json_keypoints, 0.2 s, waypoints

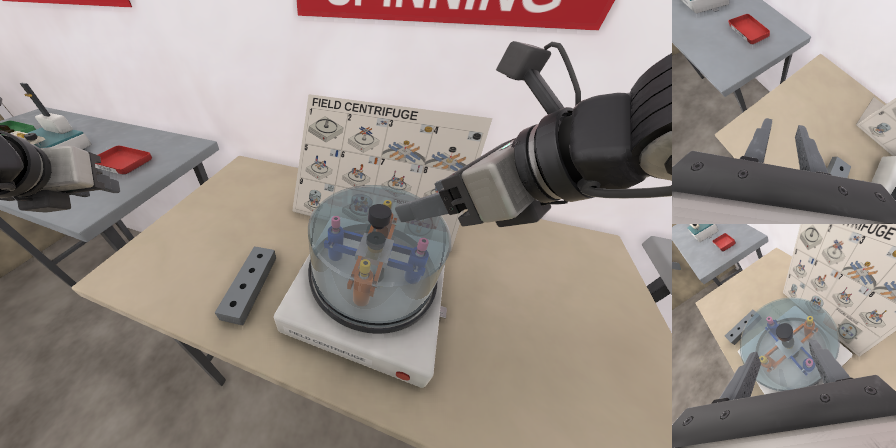R 381 -121 285, 55 43 -71, 62 -79 0, 68. L 482 373 237, 69 14 -71, 21 -98 0, 34. Base. Head -1 44. Camera 122 -2 490, 72 -2 -69, -2 -100 0
{"right": {"points": [314.6, -173.2, 370.4, 353.5, -86.4, 284.9, 408.0, -155.8, 284.8]}, "left": {"points": [399.0, 355.2, 321.7, 487.5, 346.3, 236.8, 476.4, 398.9, 236.7]}, "base": [0.0, 0.0, 0.000], "head": [-0.024, 0.760]}

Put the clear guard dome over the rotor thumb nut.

{"done": true}
